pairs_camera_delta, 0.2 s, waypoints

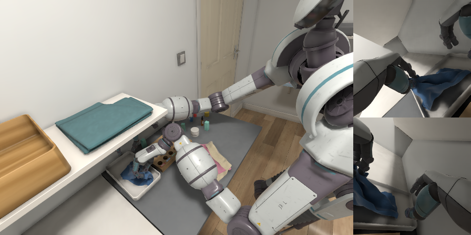R -281 181 922, -20 89 41, -83 6 -55, 54, tips 21 21 153, 30 95 154, 6 95 155. L -166 264 789, -23 89 38, 83 -2 56, 0, tips 24 -54 151, 35 -70 154, 6 -64 152. Base. Camera 755, -9 -82 -57

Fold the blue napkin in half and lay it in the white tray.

R: position x=+0 y=+0 z=+0 grip=+1 thumb thumb_x=+0 thumb_y=+0 thumb_z=+0 index index_x=+0 index_y=+0 index_z=+0 middle middle_x=+0 middle_y=+0 middle_z=+0 | L: position x=+0 y=-1 z=-1 rotation rx=-0.1 ry=+0.0 rz=+0.4 thumb thumb_x=+2 thumb_y=-29 thumb_z=-15 index index_x=-6 index_y=+23 index_z=-10 middle middle_x=+0 middle_y=+6 middle_z=-3 | base forward=+0 left=+0 turn_left=+0.0
